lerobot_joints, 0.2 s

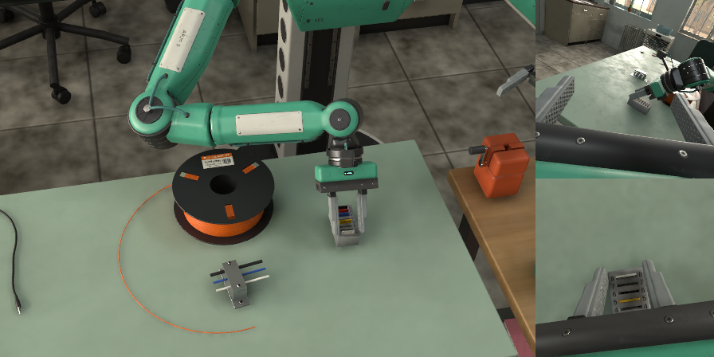R joints 54 34 -65 114 -153 91 69, 630 -137 45, 63 -5 -78, -7 -100 1, 40. L joints 23 47 -10 117 -73 47 -32, 574 202 239, 44 -90 -7, -89 -44 13, 110. Torso joints 561. Camera 1578 -533 1252, -66 16 -73, 21 98 3
{"right_j1.pos": 54.3, "right_j2.pos": 34.3, "right_j3.pos": -64.8, "right_j4.pos": 113.5, "right_j5.pos": -153.3, "right_j6.pos": 90.7, "right_j7.pos": 68.5, "right_grip.pos": 36, "left_j1.pos": 22.7, "left_j2.pos": 46.9, "left_j3.pos": -10.3, "left_j4.pos": 117.1, "left_j5.pos": -73.5, "left_j6.pos": 47.1, "left_j7.pos": -31.9, "left_grip.pos": 100, "t1.pos": 560.7}

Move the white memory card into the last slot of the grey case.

{"right_j1.pos": 54.4, "right_j2.pos": 34.2, "right_j3.pos": -64.7, "right_j4.pos": 113.5, "right_j5.pos": -153.2, "right_j6.pos": 90.8, "right_j7.pos": 68.5, "right_grip.pos": 36, "left_j1.pos": 22.7, "left_j2.pos": 47.0, "left_j3.pos": -10.3, "left_j4.pos": 117.1, "left_j5.pos": -73.5, "left_j6.pos": 47.1, "left_j7.pos": -31.9, "left_grip.pos": 100, "t1.pos": 560.7}
